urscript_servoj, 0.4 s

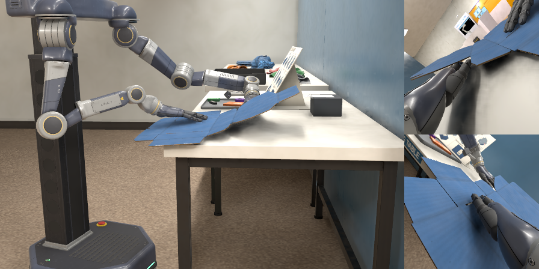R joints 71 12 -118 108 1 -47 10, 396 66 740, 25 21 -95, 71 63 33, 32, tips 55 104 74, 27 145 95, 4 157 97, -18 147 94, -40 121 87. L joints 33 56 -41 28 100 -81 -106, 625 232 758, 24 -42 -88, -20 86 -47, 29, tips 56 -104 74, 27 -142 98, 4 -153 102, -18 -145 97, -40 -123 85. Torso joints 489. Base. Camera 1086 -1424 1090, -37 91 -21, 93 37 -1
servoj([1.2423, 0.2015, -2.0522, 1.8787, 0.0241, -0.8123, 0.1815]) # right
rq_move(170) # right
set_thumb([0.055, 0.104, 0.074]) # right
set_index([0.027, 0.145, 0.095]) # right
set_middle([0.004, 0.157, 0.097]) # right
set_ring([-0.018, 0.147, 0.094]) # right
set_little([-0.040, 0.121, 0.087]) # right
servoj([0.5807, 0.9860, -0.7129, 0.4871, 1.7475, -1.4095, -1.8453]) # left
rq_move(178) # left
set_thumb([0.056, -0.104, 0.074]) # left
set_index([0.027, -0.142, 0.098]) # left
set_middle([0.004, -0.153, 0.102]) # left
set_ring([-0.018, -0.145, 0.097]) # left
set_little([-0.040, -0.123, 0.085]) # left
set_torso([0.489])
set_base([0.000, 0.000, 0.0000])

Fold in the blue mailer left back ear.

servoj([1.2430, 0.2202, -2.0690, 1.8395, 0.0244, -0.7814, 0.2027]) # right
rq_move(178) # right
set_index([0.027, 0.142, 0.098]) # right
set_middle([0.005, 0.153, 0.102]) # right
set_ring([-0.017, 0.144, 0.098]) # right
set_little([-0.040, 0.123, 0.085]) # right
servoj([0.5804, 0.9876, -0.7128, 0.4892, 1.7494, -1.4105, -1.8432]) # left
rq_move(175) # left
set_thumb([0.056, -0.103, 0.075]) # left
set_index([0.027, -0.144, 0.096]) # left
set_base([0.000, 0.000, 0.0002])
